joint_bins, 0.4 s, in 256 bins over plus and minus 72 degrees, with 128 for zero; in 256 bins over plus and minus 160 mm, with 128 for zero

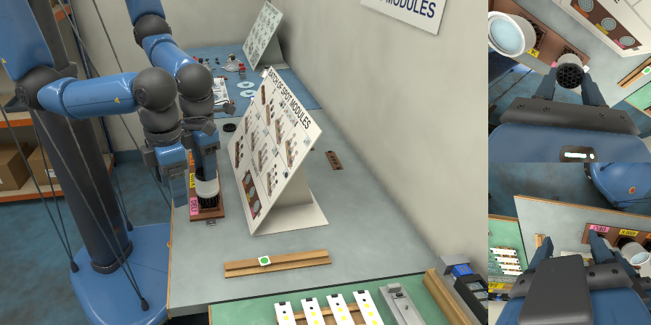R joints 6 1 103 0 -105 127, 440 -250 157, 0 0 -100, -74 67 0, 71. L joints -43 23 68 0 -91 -85, 445 -118 122, 0 0 -100, 79 -61 0, 48. Torso joints 835. Base. Camera 798 -732 605, -31 77 -56, 93 35 -4

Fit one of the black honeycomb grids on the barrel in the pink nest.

128 128 128 128 128 128 191 128 128 127 128 129 128 174 128 128 128 128
